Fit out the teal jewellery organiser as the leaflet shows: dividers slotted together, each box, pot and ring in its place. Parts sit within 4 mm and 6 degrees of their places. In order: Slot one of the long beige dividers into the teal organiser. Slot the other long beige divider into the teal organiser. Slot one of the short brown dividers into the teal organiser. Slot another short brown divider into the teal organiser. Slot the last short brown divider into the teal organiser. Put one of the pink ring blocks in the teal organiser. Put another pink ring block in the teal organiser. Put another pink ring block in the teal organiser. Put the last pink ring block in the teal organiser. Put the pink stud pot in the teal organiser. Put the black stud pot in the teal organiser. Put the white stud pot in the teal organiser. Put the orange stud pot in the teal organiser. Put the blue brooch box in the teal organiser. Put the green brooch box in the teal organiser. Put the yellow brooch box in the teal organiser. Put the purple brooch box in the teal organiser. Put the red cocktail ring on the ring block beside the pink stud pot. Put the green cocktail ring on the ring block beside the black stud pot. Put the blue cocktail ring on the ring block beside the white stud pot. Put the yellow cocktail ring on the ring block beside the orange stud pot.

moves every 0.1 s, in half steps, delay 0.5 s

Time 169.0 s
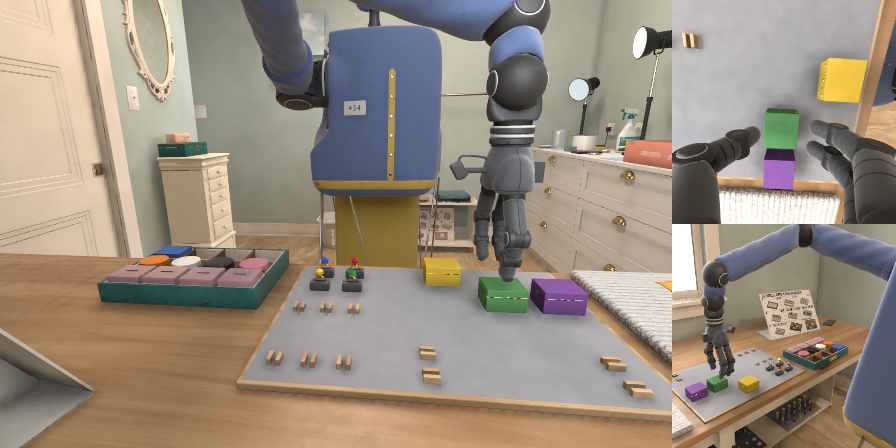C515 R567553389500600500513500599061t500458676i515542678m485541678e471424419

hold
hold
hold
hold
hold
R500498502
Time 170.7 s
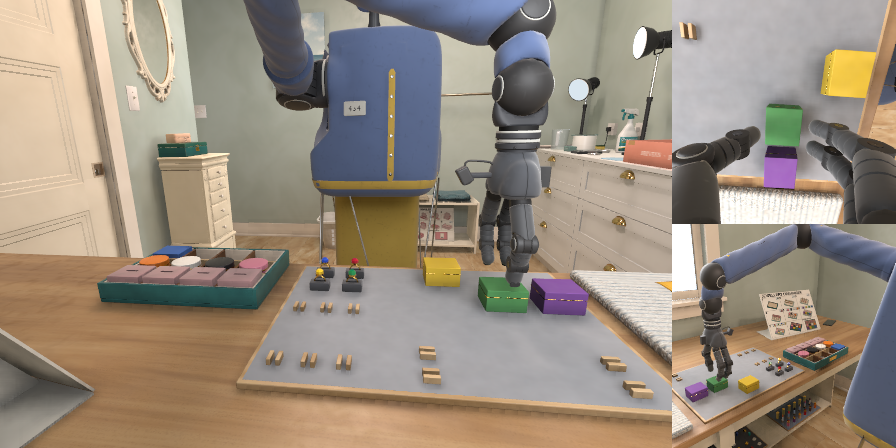C515 R568556388500600500512500599061t500458676i515542678m485541678e472427418

Rt500504500i500496500m500495500
R500500502t500499500i500496500m500501500
Ri500500501m500501500
R500496502t500507499i500496500m500494499
R502480502t500517497i500489498m500487498
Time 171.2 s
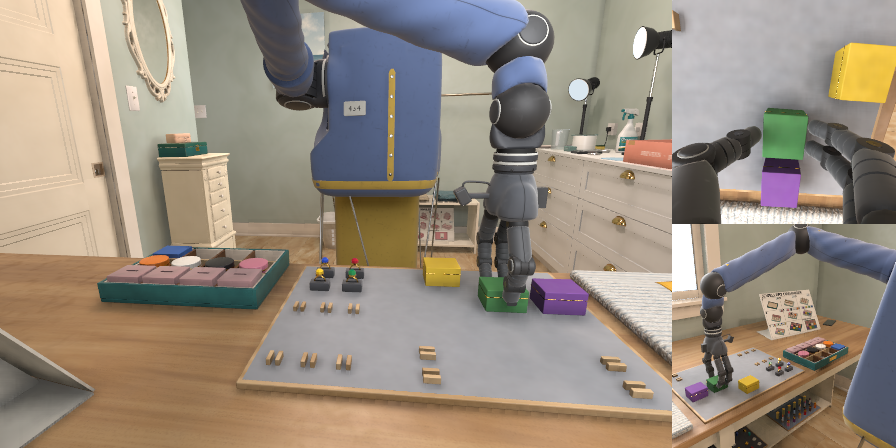C515 R568563388500600500512500599056t500460676i515539678m485538678e472431417

R502460502t500523494i500483496m500482496
R500436502
R492424504t500522494i500482496m500481496e487452515
R461440516500500502500t500521494e463454516
R428462530498500504500
R408482536m500482495
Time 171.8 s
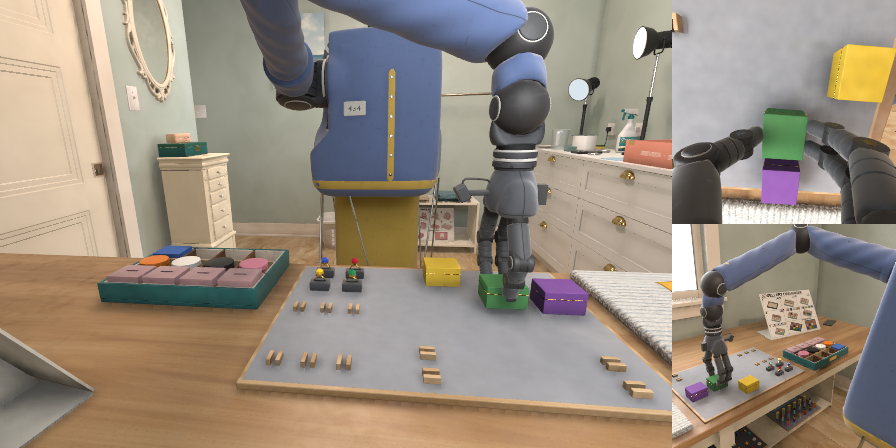C515 R567559388500600500512500599050t500464676i515536678m485536678e472428417

R404494536498500502500
R404502538498500504500e419490515
R404502540498500506500e423486519
R406500540e421488523
R404500538498500504500
